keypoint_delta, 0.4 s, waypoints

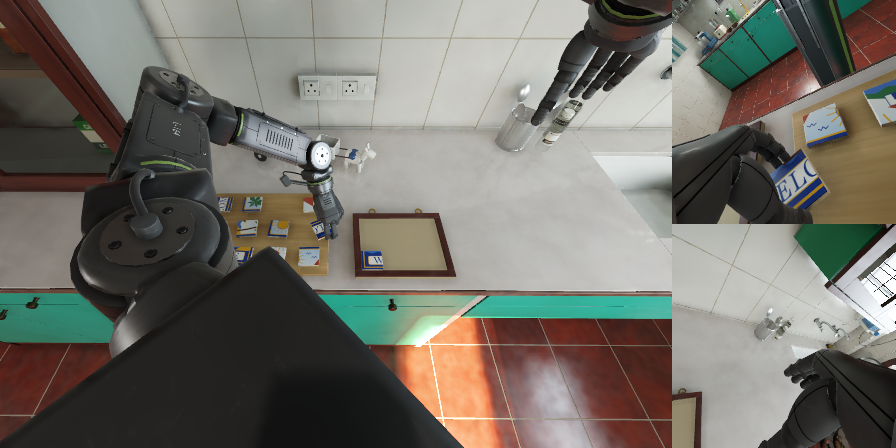R 279 191 323, 0 100 0, 72 0 69, 81, tips 13 -10 103, 18 89 104, 3 90 105, -11 90 102, -24 88 86. L -33 610 416, -6 99 10, -45 -11 89, 52, tips 13 -6 105, 20 -71 105, 6 -71 105, -8 -34 51, -18 -34 46. Base. Head 46 55. Camera 659, 0 82 57, 100 0 0

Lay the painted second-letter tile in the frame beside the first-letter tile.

R500500500501501500501500500 L560493486454495455492501534t500495500i500503500m500502500r500500500l500500500 B500500500
